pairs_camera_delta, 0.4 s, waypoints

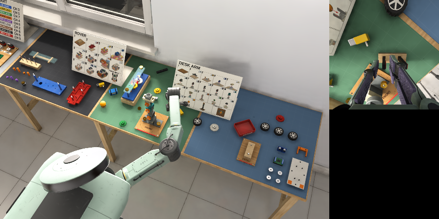R 59 50 1922, 3 57 82, 18 80 -57, 27. Base. Camera 1669, -3 -57 -82

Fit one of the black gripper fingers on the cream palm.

position x=+0 y=+4 z=+6 rotation rx=+0.1 ry=+0.1 rz=+0.2 | base forward=+0 left=+0 turn_left=+0.0
